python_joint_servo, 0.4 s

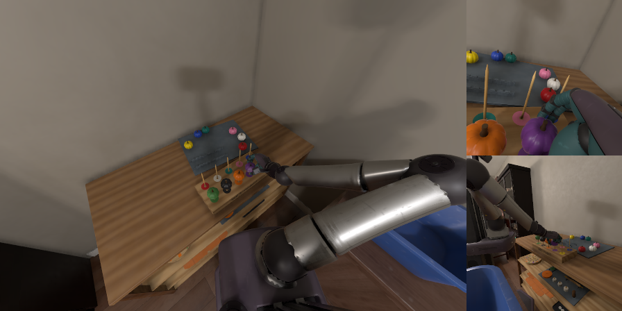R joints 78 55 63 136 -2 -22 -35, 465 -15 110, 26 36 -90, 97 -5 26, 47, tips 16 12 124, 24 75 126, 7 74 125, -10 43 56, -22 42 51. Torso joints 638. Base. Head -8 50. Camera 17 141 760, 63 -9 -77, -14 -99 0
arm.servo_j([1.369, 0.959, 1.104, 2.370, -0.028, -0.388, -0.619])
arm.gripper.move(0.047)
arm.move_thumb(0.016, 0.012, 0.124)
arm.move_index(0.024, 0.075, 0.126)
arm.move_middle(0.007, 0.074, 0.125)
arm.move_ring(-0.010, 0.043, 0.056)
arm.move_little(-0.022, 0.042, 0.051)
torso.move(0.638)
base.move(0.000, 0.000, 0.000)
head.move(-0.142, 0.877)

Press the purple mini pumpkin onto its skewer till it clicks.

arm.servo_j([1.362, 0.974, 1.092, 2.369, -0.033, -0.398, -0.627])
arm.gripper.move(0.032)
arm.move_thumb(0.016, 0.031, 0.122)
arm.move_index(0.023, 0.065, 0.124)
arm.move_middle(0.006, 0.065, 0.122)
arm.move_ring(-0.010, 0.044, 0.055)
